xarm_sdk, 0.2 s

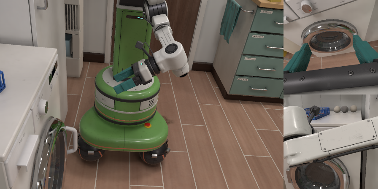R 549 -66 826, 9 -84 -54, -99 -2 -13, 94. Camera 1439 -76 1366, -83 9 -54, 4 99 11
arm.set_servo_cartesian([548.6, -65.7, 826.2, -165.9, -56.5, -100.5])
arm.set_gripper_position(850)

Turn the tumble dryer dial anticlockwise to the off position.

arm.set_servo_cartesian([581.7, -106.2, 808.7, -153.0, -60.7, -115.5])
